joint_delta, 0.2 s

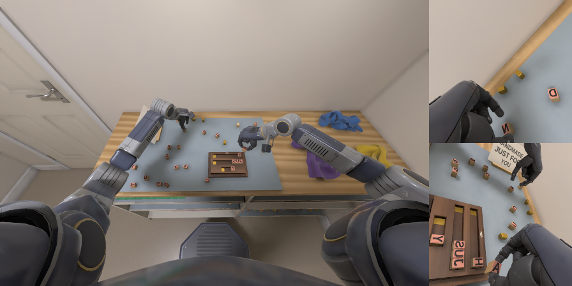R joints 57 66 -95 94 80 -53 -24, 485 -146 97, 0 -1 -100, 53 85 -1, 7, tips 15 31 124, 16 61 125, 7 45 63, -10 42 56, -22 41 51. L joints 29 50 -58 70 34 -63 13, 637 156 85, -1 0 -100, -97 23 1, 16, tips 15 -25 124, 15 -69 125, 7 -43 73, -10 -40 66, -22 -39 60. Torso joints 662. Base. Head 0 54. Camera 107 0 663, 58 0 -82, 0 -100 0

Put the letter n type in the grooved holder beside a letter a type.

R505419513583237458821493t501510497i502490497m500500500r500500500l500500500 L502513509442535539441501t500500500i500500500m500500500r500500500l500500500 B500500500 E500500
